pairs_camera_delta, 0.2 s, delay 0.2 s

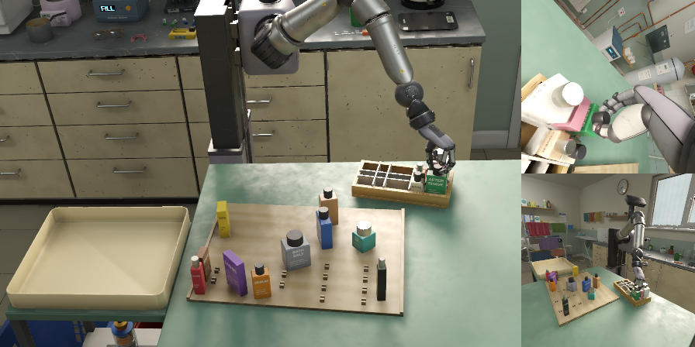R 443 -14 1706, -4 91 41, 80 27 -53, 17, tips 13 23 104, 20 53 106, 5 53 105, -8 34 52. Base. Camera 1102, -8 -82 -57

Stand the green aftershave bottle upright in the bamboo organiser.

position x=+0 y=+7 z=+5 grip=-15 thumb thumb_x=+0 thumb_y=+4 thumb_z=-1 index index_x=+0 index_y=-3 index_z=-1 middle middle_x=+0 middle_y=-3 middle_z=-1 ring ring_x=+0 ring_y=+0 ring_z=+0 | base forward=+0 left=+0 turn_left=+0.0
